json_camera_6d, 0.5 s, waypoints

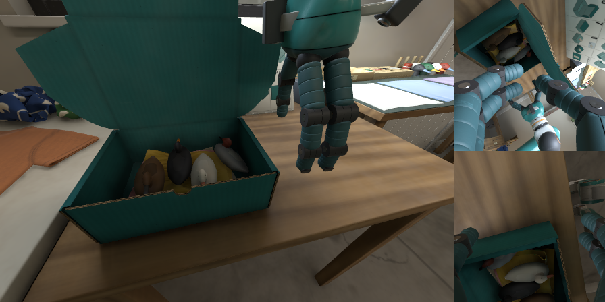R 94 -32 216, 12 78 61, 0 61 -79, 112, tips 0 -66 146, 12 63 147, -12 63 147. L -270 -155 122, 58 40 71, 14 -91 40, 14, tips 0 16 145, 12 -15 147, -12 -15 147. Base. Head -12 38. Camera 237, 0 -79 -61
{"right": {"position": [0.094, -0.032, 0.216], "rotation": [0.993, -0.097, -0.073, 0.003, 0.615, -0.789], "gripper": 0.112, "thumb": [0.000, -0.066, 0.146], "index": [0.012, 0.063, 0.147], "middle": [-0.012, 0.063, 0.147]}, "left": {"position": [-0.270, -0.155, 0.122], "rotation": [-0.801, 0.136, 0.583, 0.139, -0.905, 0.402], "gripper": 0.014, "thumb": [0.000, 0.016, 0.145], "index": [0.012, -0.015, 0.147], "middle": [-0.012, -0.015, 0.147]}, "base": [0.000, 0.000, 0.000], "head": [-0.210, 0.662]}

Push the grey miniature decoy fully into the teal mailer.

{"right": {"position": [0.075, -0.021, 0.214], "rotation": [0.986, -0.164, -0.025, 0.082, 0.612, -0.786], "gripper": 0.112, "thumb": [0.000, -0.065, 0.146], "index": [0.012, 0.064, 0.147], "middle": [-0.012, 0.064, 0.147]}, "left": {"position": [-0.260, -0.177, 0.133], "rotation": [-0.678, 0.415, 0.607, -0.027, -0.839, 0.544], "gripper": 0.013, "thumb": [0.000, 0.016, 0.145], "index": [0.012, -0.014, 0.146], "middle": [-0.012, -0.015, 0.146]}, "base": [0.000, 0.000, 0.000], "head": [-0.211, 0.661]}
